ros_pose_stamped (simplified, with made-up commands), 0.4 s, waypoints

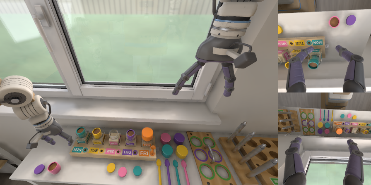R 375 -163 445, 0 0 -100, 0 100 0, 126, tips 0 -74 146, 0 74 147. L 358 378 139, 1 0 -100, 0 100 0, 62, tips 0 40 146, 0 -39 147. Base. Camera 106 6 644, 79 4 -61, 5 -100 0
right_pose: {position: {x: 0.3748, y: -0.1630, z: 0.4455}, orientation: {x: 0.000, y: -1.000, z: 0.001, w: 0.001}}
right_gripper: {position: 0.1261}
right_thumb: {thumb_x: 0.0000, thumb_y: -0.0744, thumb_z: 0.1461}
right_index: {index_x: 0.0000, index_y: 0.0736, index_z: 0.1467}
left_pose: {position: {x: 0.3584, y: 0.3785, z: 0.1387}, orientation: {x: 0.002, y: 1.000, z: 0.001, w: 0.004}}
left_gripper: {position: 0.0622}
left_thumb: {thumb_x: 0.0000, thumb_y: 0.0396, thumb_z: 0.1462}
left_index: {index_x: 0.0000, index_y: -0.0391, index_z: 0.1471}
base: {forward: 0.0000, left: 0.0000, turn_left: 0.000}

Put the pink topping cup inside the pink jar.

right_pose: {position: {x: 0.3750, y: -0.1635, z: 0.4456}, orientation: {x: 0.000, y: -1.000, z: 0.000, w: 0.001}}
left_pose: {position: {x: 0.2919, y: 0.4193, z: 0.0712}, orientation: {x: 0.002, y: 1.000, z: 0.001, w: 0.002}}
left_gripper: {position: 0.0624}
left_thumb: {thumb_x: 0.0000, thumb_y: 0.0404, thumb_z: 0.1462}
base: {forward: 0.0002, left: -0.0001, turn_left: 0.000}
